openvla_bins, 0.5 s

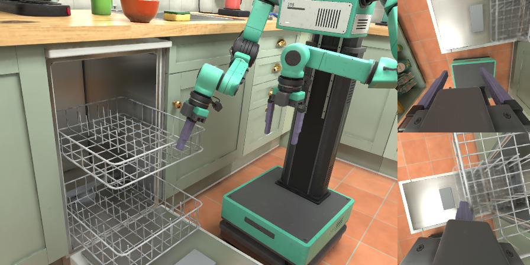R -57 41 986, -39 89 22, -52 -41 75, 0. L 242 7 939, -7 92 39, -71 -32 63, 80. Camera 1006, 7 -92 -39

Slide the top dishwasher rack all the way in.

57 97 181 143 141 164 0 128 128 128 128 128 128 255
